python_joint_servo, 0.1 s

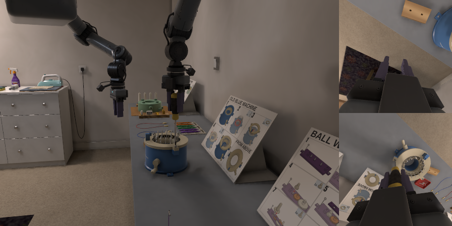R joints 92 27 -125 106 -57 -7 -40, 412 -146 274, 0 0 -100, -45 90 0, 30. L joints 51 48 -93 111 -67 -35 146, 310 215 189, 0 0 -100, 0 -100 0, 36. Torso joints 743. Base. Camera -71 -932 473, 49 84 -23, 87 -50 1
right.servo_j([1.607, 0.465, -2.181, 1.849, -0.986, -0.123, -0.696])
right.gripper.move(0.030)
left.servo_j([0.898, 0.842, -1.617, 1.943, -1.177, -0.602, 2.556])
left.gripper.move(0.036)
torso.move(0.743)
base.move(0.000, 0.000, 0.000)

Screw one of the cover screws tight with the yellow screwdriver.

right.servo_j([1.608, 0.465, -2.183, 1.845, -0.984, -0.120, -1.171])
right.gripper.move(0.000)
left.servo_j([0.898, 0.841, -1.617, 1.942, -1.178, -0.603, 2.556])
